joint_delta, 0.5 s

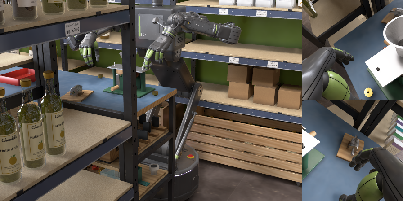R joints 62 33 -47 113 51 -92 54, 503 -93 125, -3 19 -98, 99 14 0, 60, tips 15 9 124, 24 84 125, 7 84 125, -9 40 66, -22 40 59. L joints 81 65 -66 110 77 -71 41, 504 251 151, -3 -18 -98, -99 14 1, 95, tips 15 8 124, 24 -102 125, 6 -102 125, -10 -40 62, -21 -39 56. Torso joints 360. Base. Camera 2108 1171 607, -82 -48 -32, -50 86 -1

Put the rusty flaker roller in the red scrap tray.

R506510510500516495491500t500501499i500500500m500500500r500500500l501500501 L630321478499427289677501t500502500i500499500m500498500r500500504l500500504 B500500500
